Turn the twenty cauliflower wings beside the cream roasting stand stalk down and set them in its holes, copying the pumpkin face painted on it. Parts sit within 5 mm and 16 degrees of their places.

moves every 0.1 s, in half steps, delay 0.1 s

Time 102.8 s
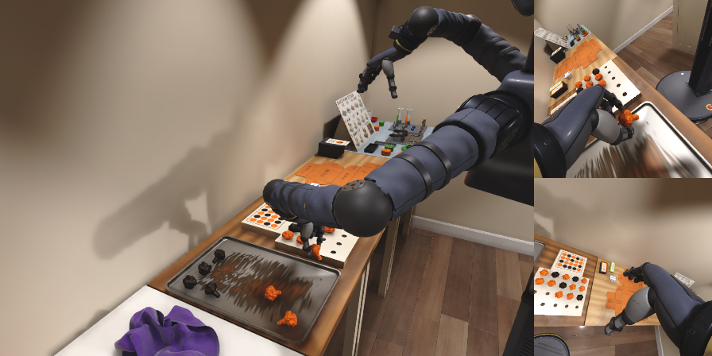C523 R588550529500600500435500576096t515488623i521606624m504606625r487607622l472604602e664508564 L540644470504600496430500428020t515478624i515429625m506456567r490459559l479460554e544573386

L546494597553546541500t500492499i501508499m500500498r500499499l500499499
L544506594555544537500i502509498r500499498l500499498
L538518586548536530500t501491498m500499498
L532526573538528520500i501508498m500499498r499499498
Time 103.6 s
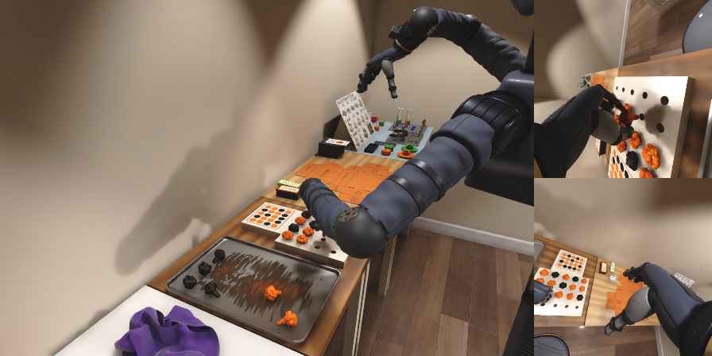C523 R587550529500600500435500576096t515488623i521606624m504606625r487607622l472604602e664508564 L551650500480587546408499461020t515478624i515430625m506456564r490458557l478459552e547591396

L500506500m500500503r500501503l501501503
hold
hold
hold
L500508500
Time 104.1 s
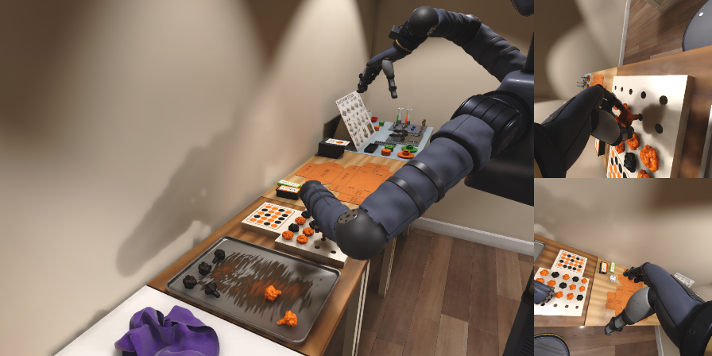C523 R587550529500600500435500576096t515488623i521606624m504606625r487607622l472604602e664508564 L551651501480587546408499461021t515478624i515430625m506456567r490458560l479460554e547592396

L499516498501500502500
L499518498
L502518499
L503516500
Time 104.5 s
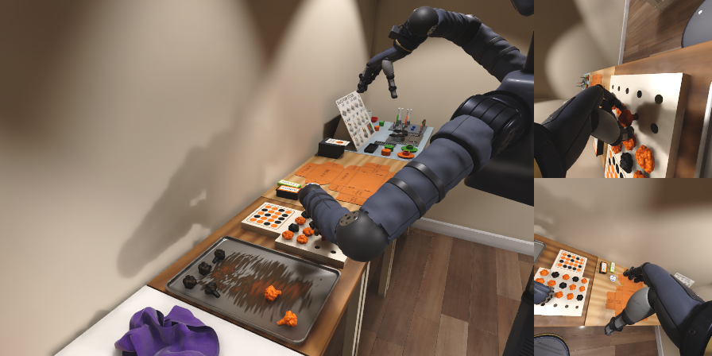C523 R587550529500600500435500576096t515488623i521606624m504606625r487607622l472604602e664508564 L551655500479586546408499461021t515478624i515430625m506456567r490458560l479460554e548593396

L500514500t500497500i500503500m500500501
L500510500t500499500i500501500m500500501
L500508500t500501500i500499500m500500499
L500504500t500502500i500498500m500500499
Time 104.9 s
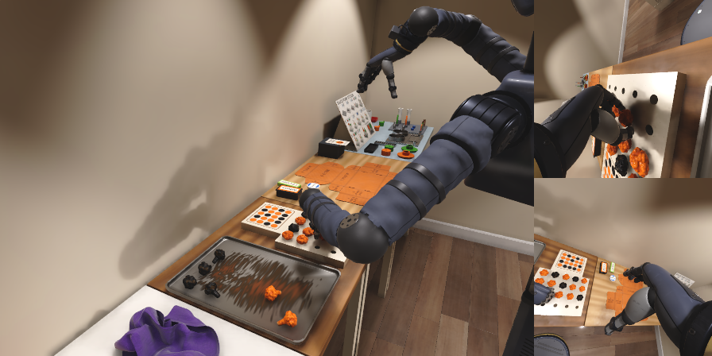C523 R587550529500600500435500576096t515488623i521606624m504606625r487607622l472604602e664508564 L551657500479586546408499461022t515479624i515428625m506456568r490458560l479460554e549594397

Lt500503500i500497500
Lt500504500i500496500
Lt500504500i500495500m500500504r500500502l500500502
Lm500501505r500502503
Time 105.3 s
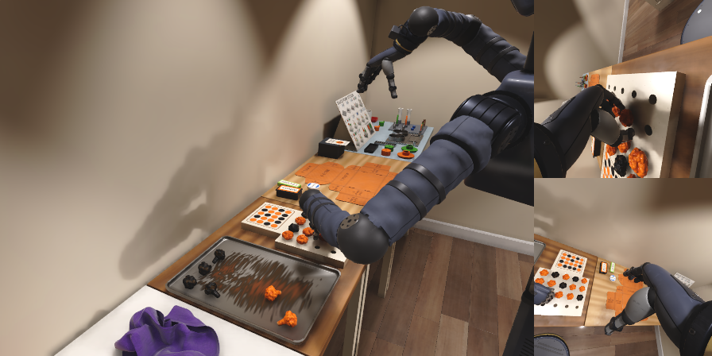C523 R587550529500600500435500576096t515488623i521606624m504606625r487607622l472604602e664508564 L551658500479586546408499461028t515483624i515424625m506456567r490458560l479460555e549594397

Lm500500505r500501505l500500503
L494484499m500500504r500501503
L488462496500498500500r500500502l500500502
L468448493503480500500r500500501e487460478
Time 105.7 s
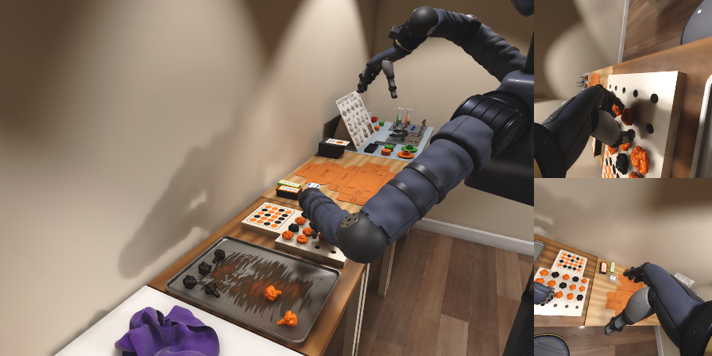C523 R587550529500600500435500576096t515488623i521606624m504606625r487607622l472604602e664508564 L549654500479586546408499460030t515484624i515422625m506456573r490460565l478460558e548592396

L445448488503458500500r500500501
L428458485504440502500l501501501
L422472484505430504500
L422480486505426504500e515498472
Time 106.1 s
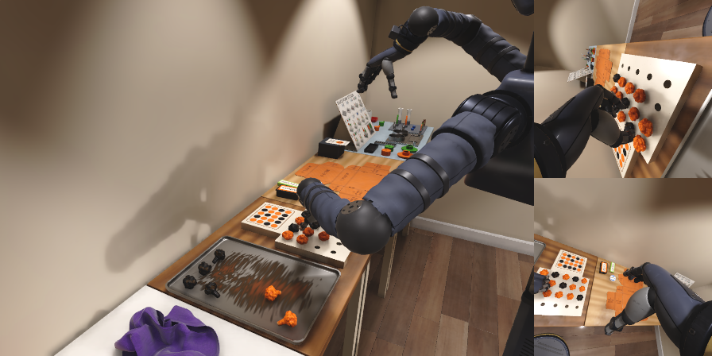C523 R587550529500600500435500576096t515488623i521606624m504606625r487607622l472604602e664508564 L532644496458584534437499423030t515484624i515422625m506456574r490460566l479461559e547582388

L420488488503424505500e532538483
L418494487503424505500e543568499
L413496488503422508500
L411502485500420507500
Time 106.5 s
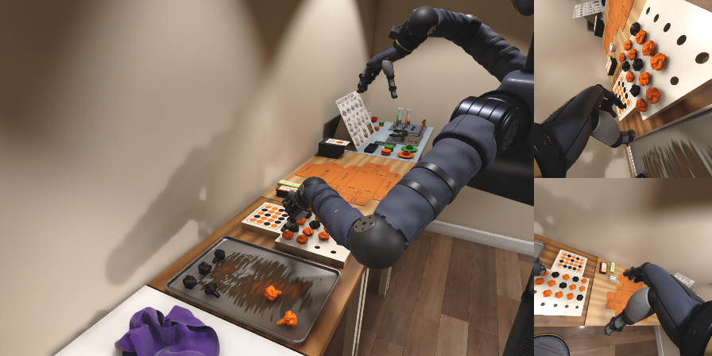C523 R587550529500600500435500576096t515488623i521606624m504606625r487607622l472604602e664508564 L516643493444582511480500402030t515484624i515422625m506456574r490460566l479461559e554594388

L409506486500420507500
L410510487499420508500
L410514487497422507500
L410516487496422505500
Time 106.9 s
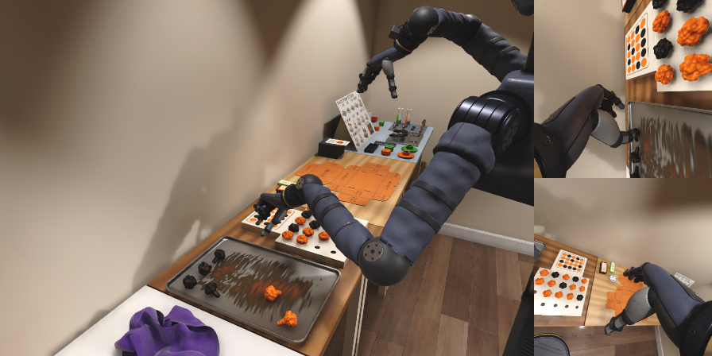C523 R587550529500600500435500576096t515488623i521606624m504606625r487607622l472604602e664508564 L496644488444580478537500407030t515484624i515422625m506456574r490460566l479461559e562611403

L410520487496422505500
L413524488496438505500
L418530487495460503500
L435532487497480502500
